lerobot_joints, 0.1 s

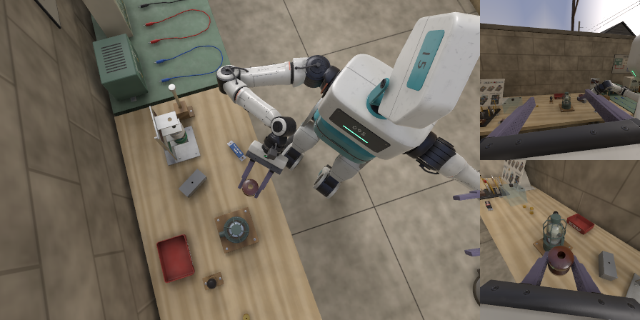R joints 80 51 -61 132 -127 90 63, 517 -168 151, 76 11 -64, 15 -99 1, 54. L joints -32 64 104 123 -41 74 1, 275 333 400, 73 -68 -8, -66 -73 16, 128. Torso joints 265. Base. Camera 652 -113 1114, -20 -15 -97, -63 78 1
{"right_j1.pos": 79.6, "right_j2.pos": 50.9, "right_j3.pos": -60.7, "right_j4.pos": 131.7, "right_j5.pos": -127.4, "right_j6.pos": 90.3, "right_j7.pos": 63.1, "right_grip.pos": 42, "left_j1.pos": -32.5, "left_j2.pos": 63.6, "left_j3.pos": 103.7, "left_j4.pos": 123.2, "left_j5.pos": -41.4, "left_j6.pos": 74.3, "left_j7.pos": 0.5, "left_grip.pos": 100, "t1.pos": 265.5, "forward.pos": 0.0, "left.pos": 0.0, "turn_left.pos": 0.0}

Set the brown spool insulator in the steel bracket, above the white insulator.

{"right_j1.pos": 80.2, "right_j2.pos": 58.0, "right_j3.pos": -56.9, "right_j4.pos": 133.6, "right_j5.pos": -123.6, "right_j6.pos": 92.3, "right_j7.pos": 63.3, "right_grip.pos": 34, "left_j1.pos": -32.5, "left_j2.pos": 63.6, "left_j3.pos": 103.7, "left_j4.pos": 123.2, "left_j5.pos": -41.5, "left_j6.pos": 74.4, "left_j7.pos": 0.6, "left_grip.pos": 100, "t1.pos": 265.5, "forward.pos": 0.0, "left.pos": 0.0, "turn_left.pos": 0.0}
